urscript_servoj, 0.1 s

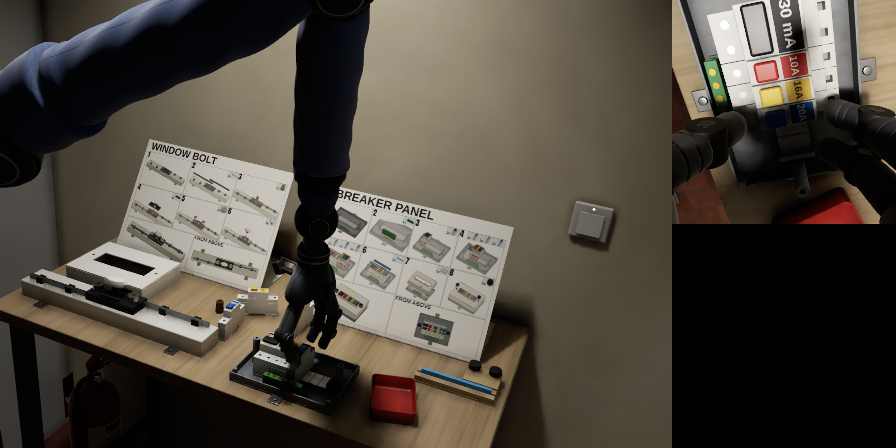R joints 33 131 -86 131 -35 1 137, 151 -732 85, 3 0 -100, 71 -70 2, 55, tips 0 -39 176, 15 39 178, -15 38 178. Torso joints 757. Base. Camera -966 -582 829, 90 -15 -40, -12 -99 9
servoj([0.5784, 2.2841, -1.4949, 2.2816, -0.6074, 0.0180, 2.3847])
rq_move(163)
set_thumb([0.000, -0.039, 0.176])
set_index([0.015, 0.039, 0.178])
set_middle([-0.015, 0.038, 0.178])
set_torso([0.757])
set_base([0.000, 0.000, 0.0000])

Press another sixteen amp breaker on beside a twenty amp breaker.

servoj([0.5560, 2.3092, -1.4231, 2.2974, -0.6354, 0.0580, 2.2811])
set_middle([-0.015, 0.037, 0.178])
set_base([0.000, 0.000, 0.0001])
